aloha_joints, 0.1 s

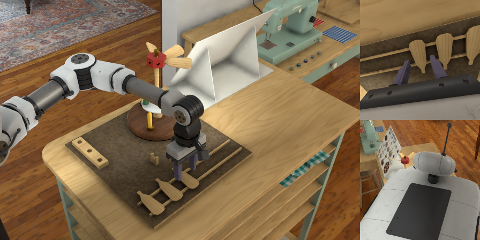R joints -56 92 88 102 87 92 8, 745 45 52, 0 0 -100, -81 -59 1, 49. Torso joints 651. Base. Camera 594 -786 947, 12 76 -64, 99 -14 2
[-0.980, 1.600, 1.532, 1.777, 1.527, 1.602, 0.144, 0.44, 0.651, 0.000, 0.000, 0.000]

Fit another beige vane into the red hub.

[-0.980, 1.580, 1.558, 1.780, 1.553, 1.581, 0.143, 0.44, 0.651, 0.000, 0.000, 0.000]
